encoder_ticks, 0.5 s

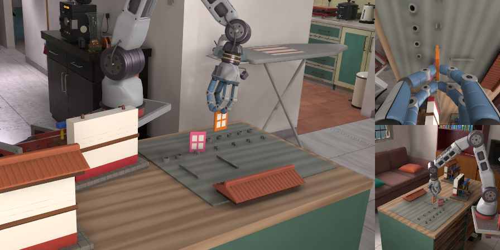R joints 3 16 119 -17 52 35, 706 -81 153, -11 -23 -97, 90 -45 0, 2, tips 19 -8 147, 18 9 147, -18 6 145, -18 -5 145. Torso joints 398. Base. Camera 1217 -1428 603, -39 86 -34, 90 43 5
2083,2228,3406,1850,2639,2447,2,19,-8,147,18,9,147,-18,6,145,-18,-5,145,398,0,0,2048

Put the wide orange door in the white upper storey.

2210,2103,3428,1847,2707,2278,0,19,2,142,18,-5,140,-18,-5,140,-18,6,140,398,0,0,2048
